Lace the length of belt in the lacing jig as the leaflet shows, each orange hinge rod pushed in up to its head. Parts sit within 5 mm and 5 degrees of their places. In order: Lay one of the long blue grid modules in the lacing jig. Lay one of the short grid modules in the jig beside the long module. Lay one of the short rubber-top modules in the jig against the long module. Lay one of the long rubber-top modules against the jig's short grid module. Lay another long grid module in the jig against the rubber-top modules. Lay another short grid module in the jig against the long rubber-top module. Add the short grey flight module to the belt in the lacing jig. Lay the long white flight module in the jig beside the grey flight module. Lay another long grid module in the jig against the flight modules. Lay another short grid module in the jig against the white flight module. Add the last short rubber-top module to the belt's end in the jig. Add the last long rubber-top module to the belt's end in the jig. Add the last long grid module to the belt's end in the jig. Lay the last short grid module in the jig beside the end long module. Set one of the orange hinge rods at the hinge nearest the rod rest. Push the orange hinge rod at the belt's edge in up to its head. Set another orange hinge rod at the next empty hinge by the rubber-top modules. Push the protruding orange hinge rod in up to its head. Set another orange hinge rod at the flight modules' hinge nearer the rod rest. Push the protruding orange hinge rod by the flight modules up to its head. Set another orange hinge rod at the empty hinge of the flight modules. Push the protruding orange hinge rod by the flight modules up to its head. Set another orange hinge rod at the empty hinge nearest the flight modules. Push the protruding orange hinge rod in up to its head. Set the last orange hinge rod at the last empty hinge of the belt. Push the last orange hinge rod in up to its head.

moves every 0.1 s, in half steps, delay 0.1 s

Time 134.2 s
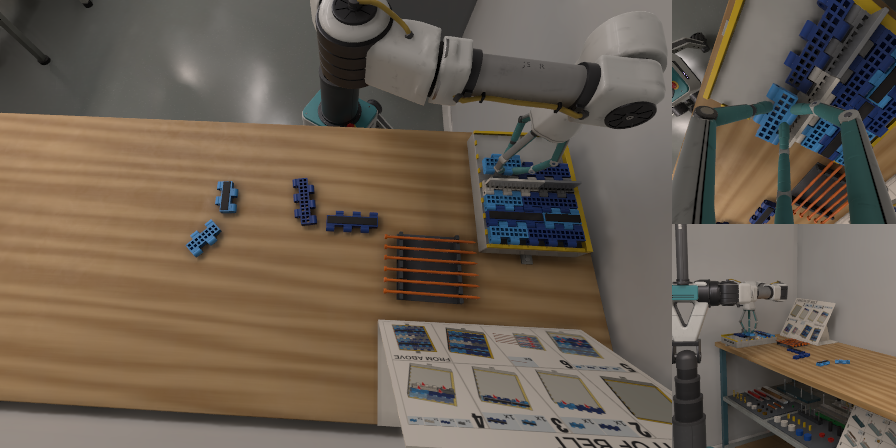C570 R593650336500600501493501400023t500477699i513508700m487508699e504578347

R502504512468498502500t500508498i487494495m513493495
R501508517458498502500t500507499i489495496m512494496
R501508517457498501500t500506499i490495497m510495497
R501510514467500501500t500505499i491496497
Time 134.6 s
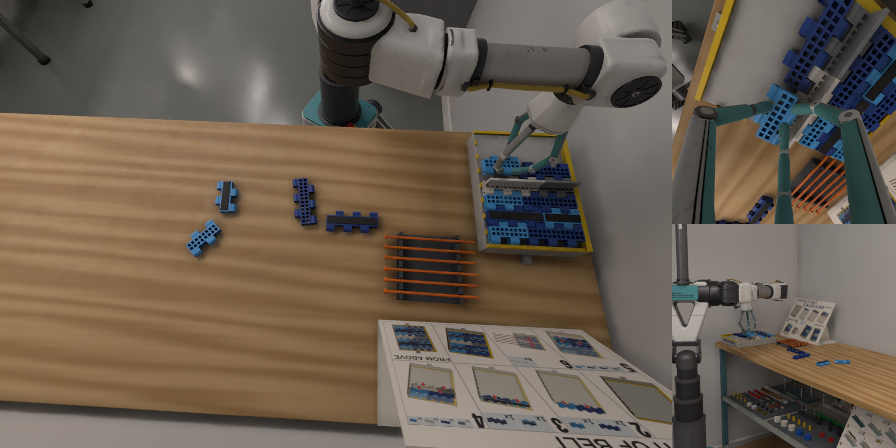C570 R593651336499599487494487401024t500476699i514509700m487508699e504577347

R505510509478500502500m509495497
R507508505t500505499i492496497m509496497
R508504504
R506506501t500504499m508496497
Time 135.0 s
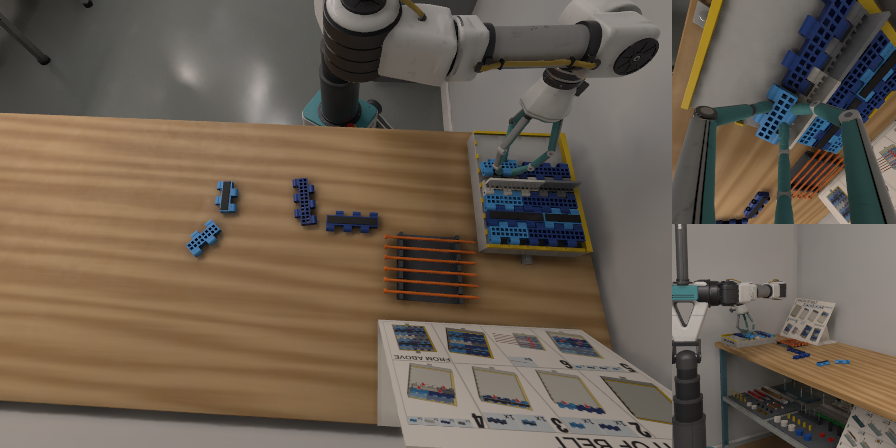C570 R593653337499596472494472404024t500476699i514509700m486508700e506576348

R500508500i493497498
hold
hold
hold
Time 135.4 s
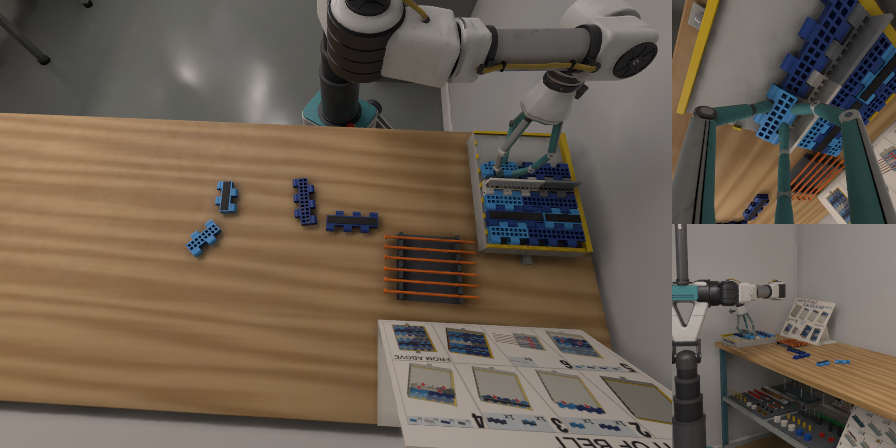C570 R594655336498596472494472404025t500476699i514509700m486508700e507576348

Rt500497500i502501500m497501500
Rt500498500m498501500
Rt500498500m498501500
Rt500497500i501501500
